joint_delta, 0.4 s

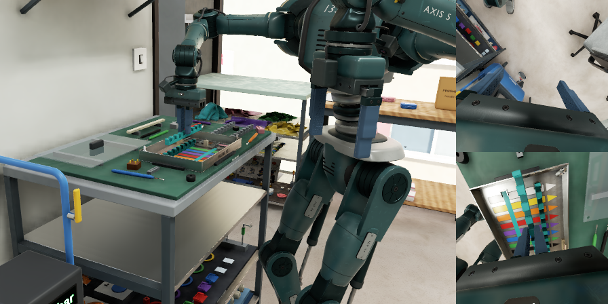R joints 90 44 -107 109 -96 74 19, 424 -177 936, 1 0 -100, 73 -68 1, 11. L joints 19 86 -4 105 90 -105 16, 360 478 1089, 0 0 -100, 0 100 0, 110. Torso joints 458. Base. Camera 725 993 1251, -34 -89 -30, -94 34 4

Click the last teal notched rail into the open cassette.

R465485466571433469613489 L500501501500500500500500 B500500500
